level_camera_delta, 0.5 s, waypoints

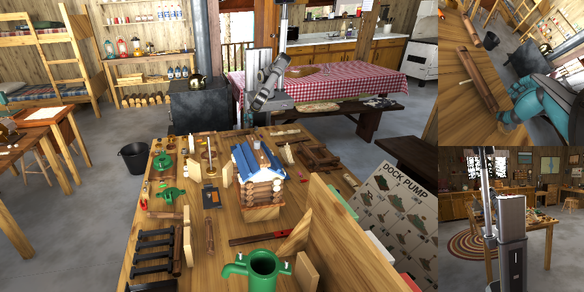R 152 659 1445, 1 100 1, -50 0 87, 42, tips 13 12 105, 18 66 105, 3 67 105. Base. Camera 1545, -3 49 87, 100 6 0

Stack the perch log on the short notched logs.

R433509496499537500501t500500500i500500500m500501500 B500500500
